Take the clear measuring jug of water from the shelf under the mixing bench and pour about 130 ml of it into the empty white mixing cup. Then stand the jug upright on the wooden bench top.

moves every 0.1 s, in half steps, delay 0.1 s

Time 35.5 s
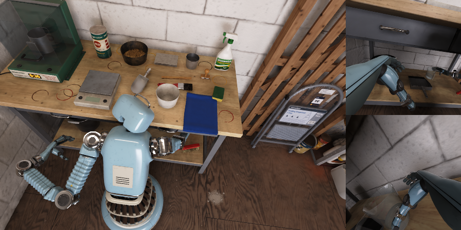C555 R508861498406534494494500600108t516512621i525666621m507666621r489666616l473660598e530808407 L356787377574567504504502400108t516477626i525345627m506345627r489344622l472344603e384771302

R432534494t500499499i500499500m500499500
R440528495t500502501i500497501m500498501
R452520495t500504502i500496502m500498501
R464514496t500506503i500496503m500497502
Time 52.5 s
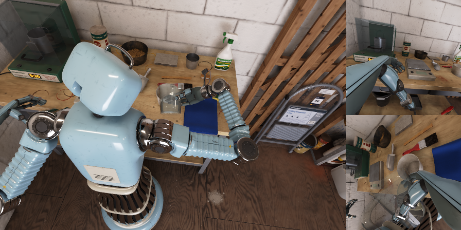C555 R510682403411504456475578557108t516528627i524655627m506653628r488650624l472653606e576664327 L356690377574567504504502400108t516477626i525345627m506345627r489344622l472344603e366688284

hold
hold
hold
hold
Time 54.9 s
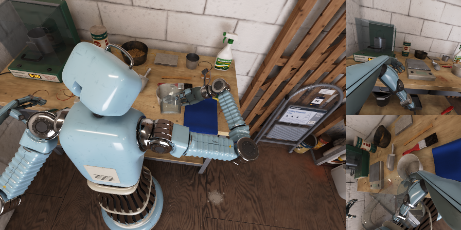C555 R510682403411504456475578557108t516528628i524655626m506653628r489650623l472653606e576664327 L356690377574567504504502400108t516477626i525345627m506345627r489344622l472344603e366688284

hold
hold
hold
hold
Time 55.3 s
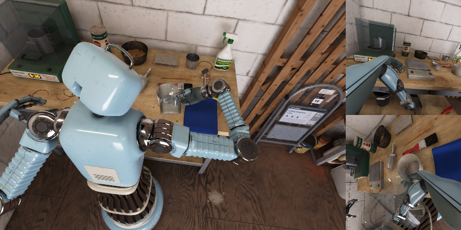C555 R510682403411504456475578557108t516528628i524655626m506653628r489650623l472653606e576664327 L356690377574567504504502400108t516477626i525345627m506345627r489344622l472344603e366688284

hold
hold
hold
hold
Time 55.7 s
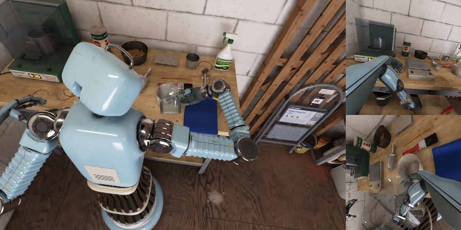C555 R510682403411504456475578557108t516528628i524655626m506653628r489650623l472653606e576664327 L356690377574567504504502400108t516477626i525345627m506345627r489344622l472344603e366688284

hold
R498498502498500500500
R498498504494500500500
R500498508488500497500
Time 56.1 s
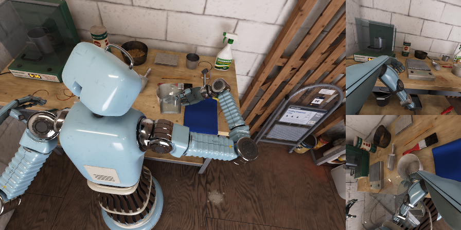C555 R510682403411504456475578557108t516528628i524655626m506653628r489650623l472653606e576664328 L356690377574567504504502400108t516477626i525345627m506345627r489344622l472344603e366688284

R500498508484500497500
R497496510482500499500
R497494510482500499500
R499494510482500497500
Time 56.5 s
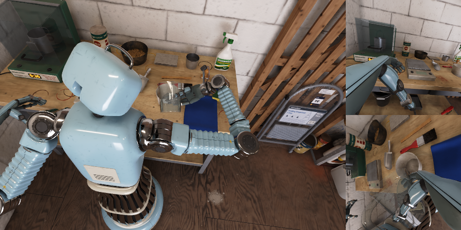C555 R510682405411500455476584548108t516529628i524655626m506653628r489650623l472653606e577661333 L356690377574567504504502400108t516477626i525345627m506345627r489344622l472344603e366688284

R500494508484500497500
R500492506486500499500i500491503r500495502
R500492504486500499500
R498494506486502497500
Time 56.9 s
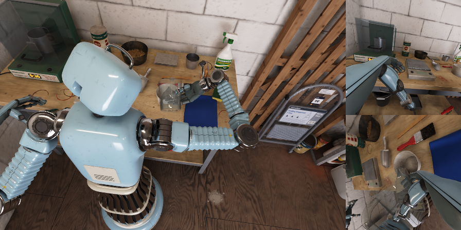C555 R510681407411496455477590537108t516529628i525655626m506653628r489650623l472653606e577659339 L356690377574567504504502400108t516477626i525345627m506345627r489344622l472344603e366688284

R498494504488500497500
R500494504490500499500
R500494504490500499500
R498496502492500500500
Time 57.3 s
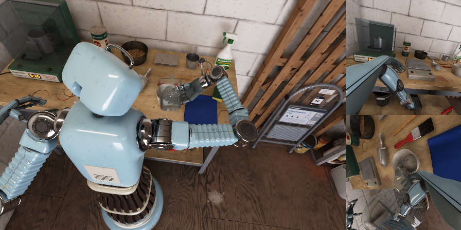C555 R509679408410492456478594528108t516529628i525655626m506653628r488650624l472653606e577658344 L356690377574567504504502400108t516477626i525345627m506345627r489344622l472344603e366688284

R498496500496500500500
R500498500
hold
hold
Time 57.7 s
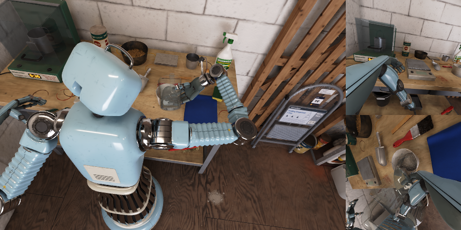C555 R509679408410491456479595524108t516529628i525655626m506653628r488650624l472653606e576658345 L356690377574567504504502400108t516477626i525345627m506345627r489344622l472344603e366688284

hold
hold
hold
hold
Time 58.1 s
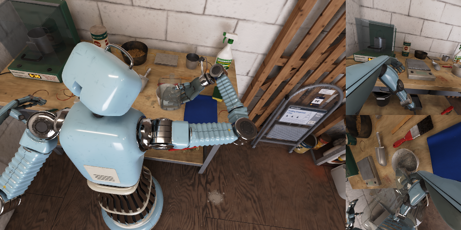C555 R509679408410491456479595524108t516529628i525655626m506653628r488650624l472653606e576658345 L356690377574567504504502400108t516477626i525345627m506345627r489344622l472344603e366688284

R500498500498500500500
hold
hold
hold
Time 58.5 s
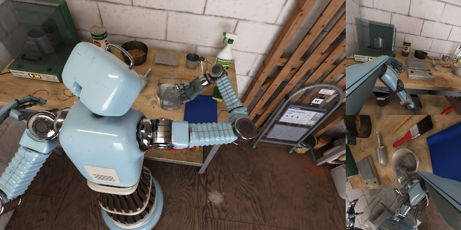C555 R509679408410491457479595524108t516529628i525655626m506653628r488650624l472653606e576658346 L356690377574567504504502400108t516477626i525345627m506345627r489344622l472344603e366688284

hold
hold
hold
hold
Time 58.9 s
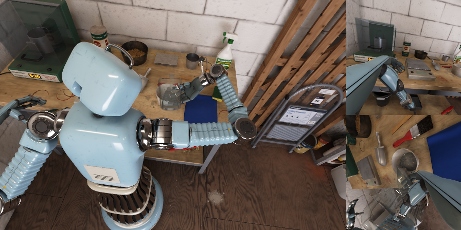C555 R509679408410491457479595524108t516529628i525655626m506653628r488650624l472653606e576658346 L356690377574567504504502400108t516477626i525345627m506345627r489344622l472344603e366688284

hold
hold
hold
hold
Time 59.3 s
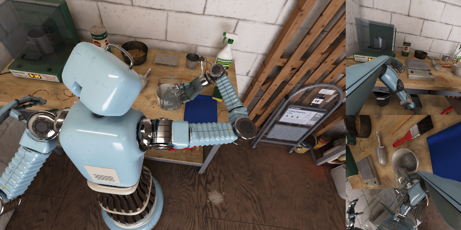C555 R509679408410491457479595524108t516529628i525655626m506653628r488650624l472653606e576658346 L356690377574567504504502400108t516477626i525345627m506345627r489344622l472344603e366688284

hold
hold
hold
R498500498502500500500
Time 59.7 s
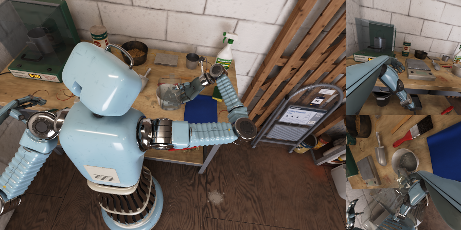C555 R509679408410491457479595524108t516529628i525655626m506653628r488650624l472653606e576658346 L356690377574567504504502400108t516477626i525345627m506345627r489344622l472344603e366688284

R498502496508500500500
R500504494516500501500
R503508488524500503500
R503510484532500504500
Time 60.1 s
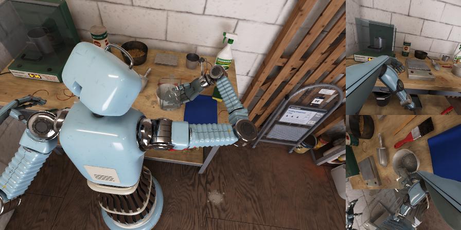C555 R509680408410493456478593530108t516529628i525655626m506653628r488650624l472653606e577658343 L356690377574567504504502400108t516477626i525345627m506345627r489344622l472344603e366688284

R501508482536500504500
R501506480536500504500
R503502480530500504500
R503500480526500503500
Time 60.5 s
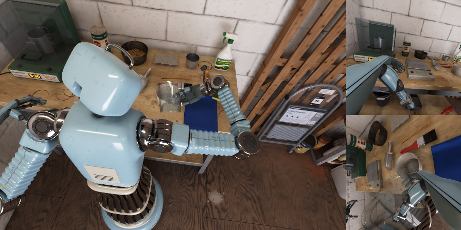C555 R510682404410503456476581553108t516529628i525655626m506653628r488650624l472653606e577661330 L356690377574567504504502400108t516477626i525345627m506345627r489344622l472344603e366688284

R501498486520500503500
R501498490514500503500
R500498494
R500498498500498500500
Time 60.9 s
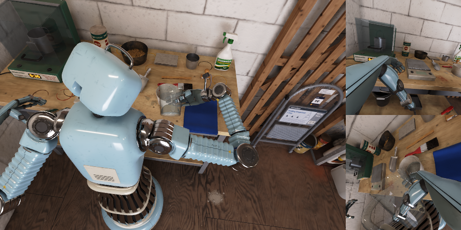C555 R510682401410509457475571566108t516529628i525655626m506653628r488650624l472653606e575666321 L356690377574567504504502400108t516477626i525345627m506345627r489344622l472344603e366688284

hold
hold
hold
hold
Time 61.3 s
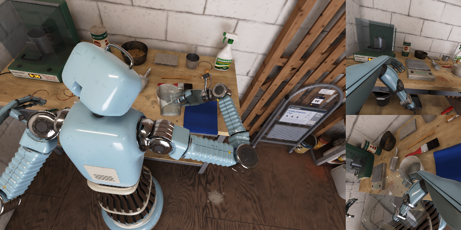C555 R510682400411509456475571566108t516529628i525655626m506653628r488650624l472653606e575666322 L356690377574567504504502400108t516477626i525345627m506345627r489344622l472344603e366688284

hold
hold
hold
hold
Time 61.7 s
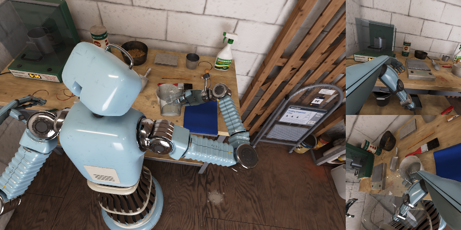C555 R510682400411509456474571566108t516529628i525655626m506653628r488650624l472653606e575666322 L356690377574567504504502400108t516477626i525345627m506345627r489344622l472344603e366688284

hold
hold
hold
hold
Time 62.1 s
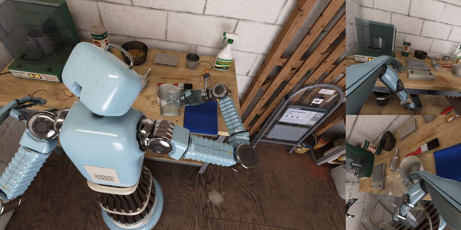C555 R510682400411509456474571566108t516529628i525655626m506653628r488650624l472653606e575666322 L356690377574567504504502400108t516477626i525345627m506345627r489344622l472344603e366688284

hold
hold
hold
hold
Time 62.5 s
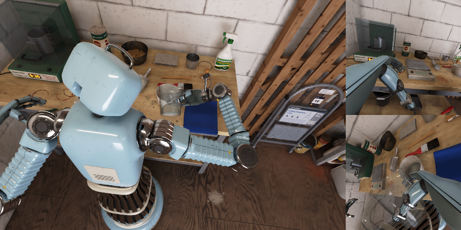C555 R510682400411509456474571566108t516529628i525655626m506653628r488650624l472653606e575666322 L356690377574567504504502400108t516477626i525345627m506345627r489344622l472344603e366688284

hold
hold
hold
hold
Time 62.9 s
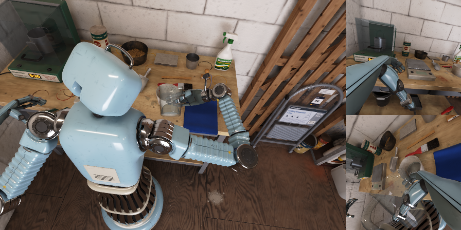C555 R510682400411509456474571566108t516529628i525655626m506653628r488650624l472653606e575666322 L356690377574567504504502400108t516477626i525345627m506345627r489344622l472344603e366688284

hold
hold
hold
hold
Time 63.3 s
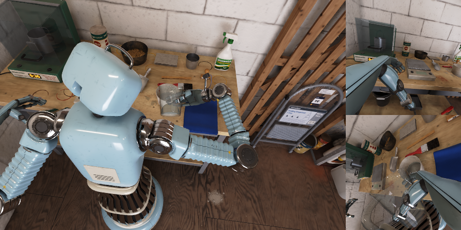C555 R510682400411509456474571566108t516529628i525655626m506653628r488650624l472653606e575666322 L356690377574567504504502400108t516477626i525345627m506345627r489344622l472344603e366688284

hold
hold
hold
hold
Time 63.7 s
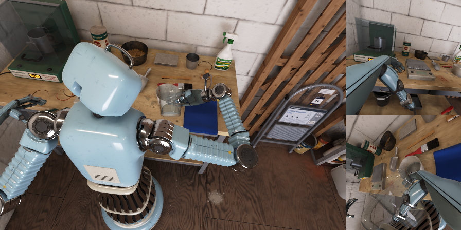C555 R510682400411509456474571566108t516529628i525655626m506653628r488650624l472653606e575666322 L356690377574567504504502400108t516477626i525345627m506345627r489344622l472344603e366688284

hold
hold
hold
hold
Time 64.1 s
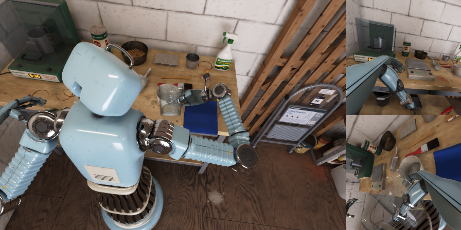C555 R510682400411509456474571566108t516529628i525655626m506653628r488650624l472653606e575666322 L356690377574567504504502400108t516477626i525345627m506345627r489344622l472344603e366688284

hold
hold
hold
hold
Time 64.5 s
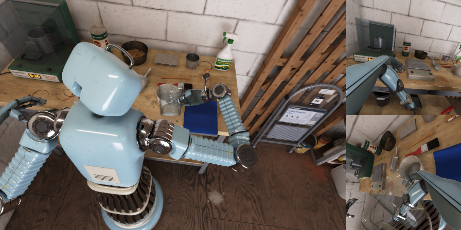C555 R510682400411509456474571566108t516529628i525655626m506653628r488650624l472653606e575666322 L356690377574567504504502400108t516477626i525345627m506345627r489344622l472344603e366688284

hold
hold
hold
hold
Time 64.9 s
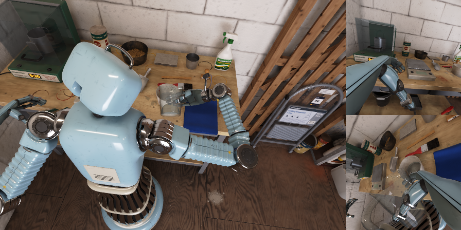C555 R510682400411509456474571566108t516529628i525655626m506653628r488650624l472653606e575666322 L356690377574567504504502400108t516477626i525345627m506345627r489344622l472344603e366688284

hold
hold
hold
hold
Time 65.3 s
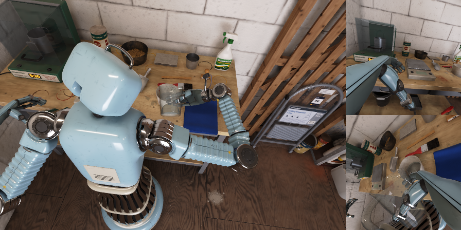C555 R510682400411509456474571566108t516529628i525655626m506653628r488650624l472653606e575666322 L356690377574567504504502400108t516477626i525345627m506345627r489344622l472344603e366688284

hold
hold
hold
hold
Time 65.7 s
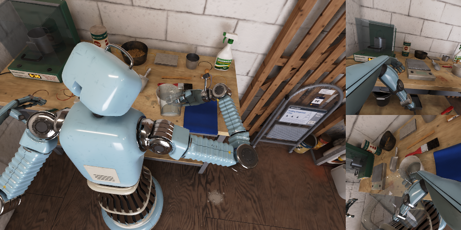C555 R510682400411509456474571566108t516529628i525655626m506653628r488650624l472653606e575666322 L356690377574567504504502400108t516477626i525345627m506345627r489344622l472344603e366688284

hold
hold
hold
hold
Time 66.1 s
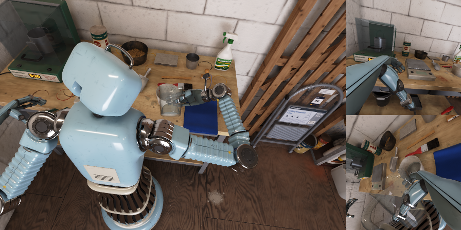C555 R510682400411509456474571566108t516529628i525655626m506653628r488650624l472653606e575666322 L356690377574567504504502400108t516477626i525345627m506345627r489344622l472344603e366688284

hold
hold
hold
hold
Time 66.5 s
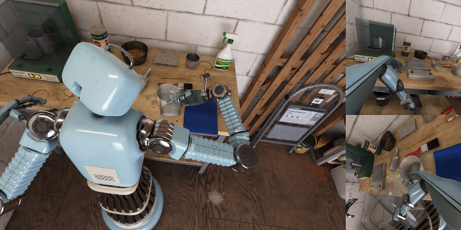C555 R510682400411509456474571566108t516529628i525655626m506653628r488650624l472653606e575666322 L356690377574567504504502400108t516477626i525345627m506345627r489344622l472344603e366688284

hold
hold
hold
R500500498504500500500
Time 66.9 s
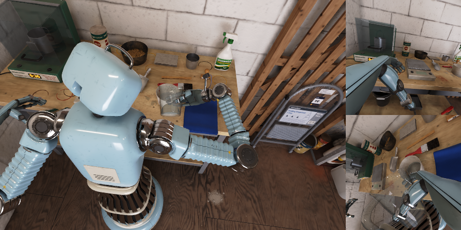C555 R510682400411509456474571566108t516529628i525655626m506653628r488650624l472653606e575666322 L356690377574567504504502400108t516477626i525345627m506345627r489344622l472344603e366688284

R498500496508500500500
R500498494514502503500
R500498492522502503500
R501500488528500504500
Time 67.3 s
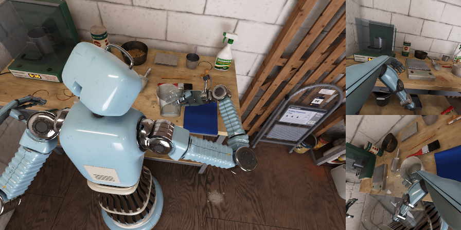C555 R510682400410511457474566571108t516529628i525655626m506653628r488650624l472653606e574669319 L356690377574567504504502400108t516477626i525345627m506345627r489344622l472344603e366688284

R503498486530500504500
R507498488530502504500
R515500491530502504500
R538502494528506502500
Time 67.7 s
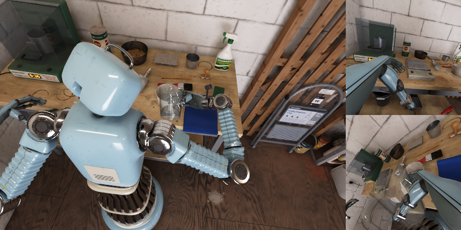C555 R511682397409518462474548584108t516529628i525655626m506653628r488650624l472653606e569678310 L356690377574567504504502400108t516477626i525345627m506345627r489344622l472344603e366688284

R564504499526512501500e472528464
R582504504524514501500
R590504507520516501500
R592504511514518501500
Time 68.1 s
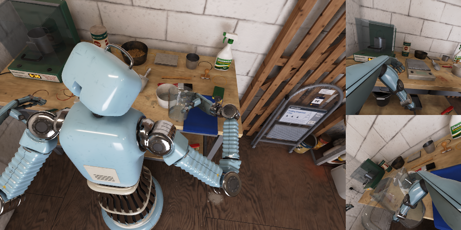C555 R524684398407525474481529594108t516529628i525655626m506653628r488650624l472653606e562685303 L356690377574567504504502400108t516477626i525345627m506345627r489344622l472344603e366688284

R590504511512518501500
R589504513510516499500t501519501i499481505m500487501r500499500l500495500
R591504513508516498500
R591504515508518498500
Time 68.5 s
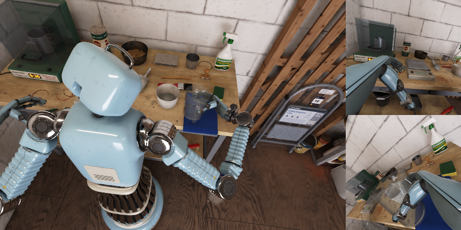C555 R544685400404527489494518598108t516529628i525655626m506653628r488650624l473651607e560688303 L356690377574567504504502400108t516477626i525345627m506345627r489344622l472344603e366688284

R591504515508518498500
R591504513508518496500
R591504513508518496500
R589506515508518496500
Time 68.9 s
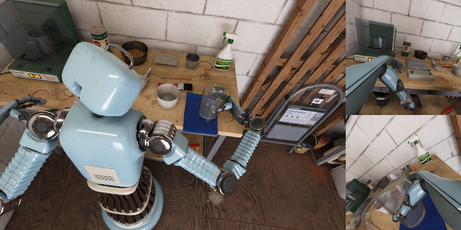C555 R565686404404528504508512599108t516529627i524654626m506652627r488650623l472648606e562689307 L356690377574567504504502400108t516477626i525345627m506345627r489344622l472344603e366688284

R589508515508518496500e513492527
R589510515508518496500e514490531
R585516515508518496500e514492537
R575532514506516496500e510496539
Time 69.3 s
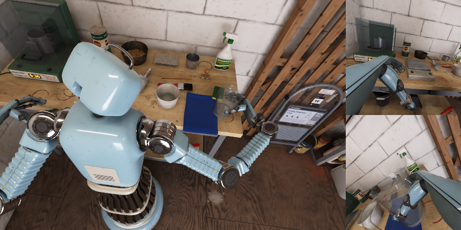C555 R585689407406530519521505598108t516529627i524654626m506652627r488650623l472648606e564687314 L356690377574567504504502400108t516477626i525345627m506345627r489344622l472344603e366688284

R561546511504514496500e506500540
R536552508e500506532
R512552503e495510522
R500540502e495510512
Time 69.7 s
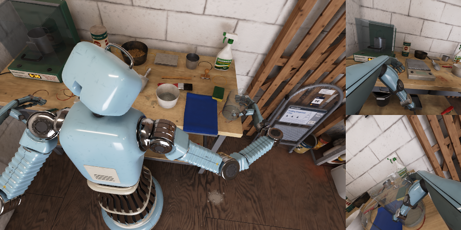C555 R598699409409531529530500595108t516529627i524654626m506652627r488650623l472648606e566688322 L356690377574567504504502400108t516477626i525345627m506345627r489344622l472344603e366688284

R498526502e496506506
R500514500e498502504
R500506500e500500502
R500502500e500500502
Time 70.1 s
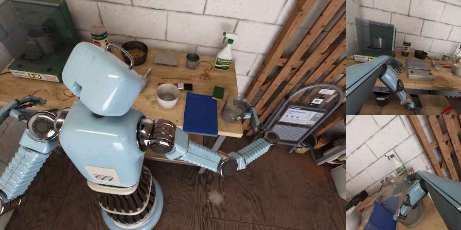C555 R598706409409531529530500595108t516529627i524654626m506652627r488650623l472648606e565689324 L356690377574567504504502400108t516477626i525345627m506345627r489344622l472344603e366688284

hold
hold
hold
hold
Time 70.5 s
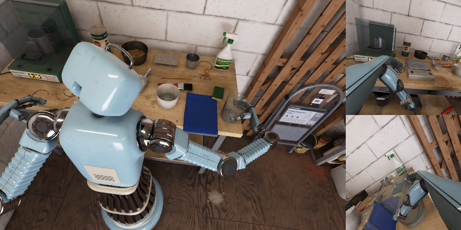C555 R598706410410531529530500595108t516529627i525654627m506652627r488650623l472648606e565689325 L356690377574567504504502400108t516477626i525345627m506345627r489344622l472344603e366688284

hold
hold
hold
Ri500483504r500498500
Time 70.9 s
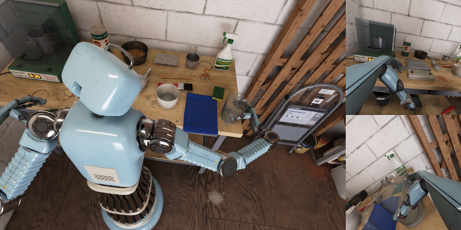C555 R598706409410531529530500595108t516529627i525654627m506652627r488650623l472648606e565689325 L356690377574567504504502400108t516477626i525345627m506345627r489344622l472344603e366688284

hold
hold
hold
hold
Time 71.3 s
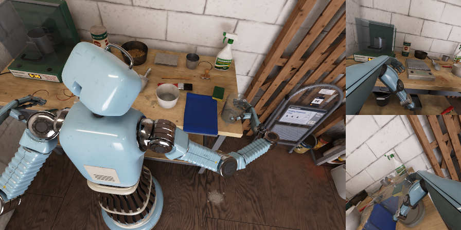C555 R598706409410531529530500595108t516529627i525654626m507652627r488650623l472648606e565689325 L356690377574567504504502400108t516477626i525345627m506345627r489344622l472344603e366688284

hold
Rm500489501r500497501
hold
hold
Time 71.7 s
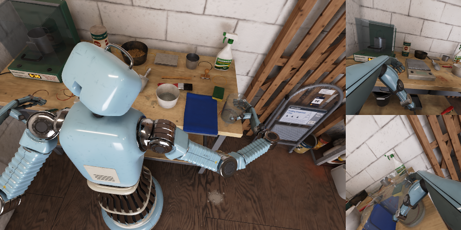C555 R598706409410531529530500595108t516529627i525654626m507652627r488650623l472648606e565689325 L356690377574567504504502400108t516477626i525345627m506345627r489344622l472344603e366688284

hold
hold
hold
hold
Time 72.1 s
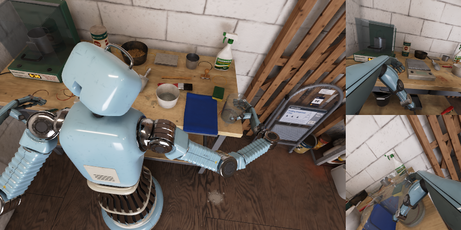C555 R598706409410531529530500595108t516529627i525654626m507652627r488650623l472648606e565689325 L356690377574567504504502400108t516477626i525345627m506345627r489344622l472344603e366688284

hold
hold
hold
hold
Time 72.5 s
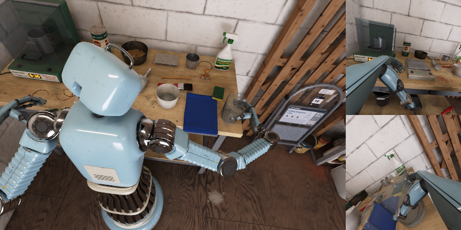C555 R598706409410531529530500595108t516529627i525654626m507652627r488650623l472648606e565689325 L356690377574567504504502400108t516477626i525345627m506345627r489344622l472344603e366688284

hold
hold
hold
hold
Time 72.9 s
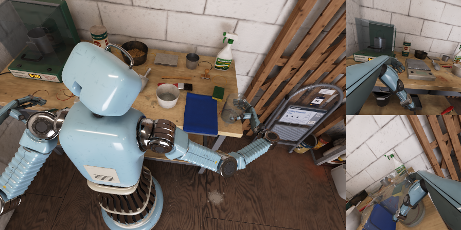C555 R598706409410531529530500595108t516529627i525654626m507652627r488650623l472648606e565689325 L356690377574567504504502400108t516477626i525345627m506345627r489344622l472344603e366688284

hold
hold
Ri499484504r501497501
hold
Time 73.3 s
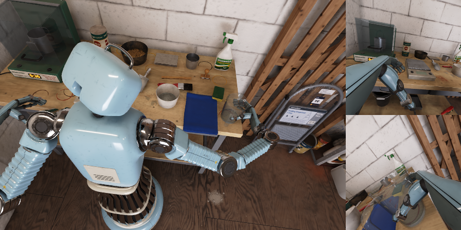C555 R598706409410531529530500595108t516529627i525654626m507652627r488650623l472648606e565689325 L356690377574567504504502400108t516477626i525345627m506345627r489344622l472344603e366688284

hold
hold
hold
hold
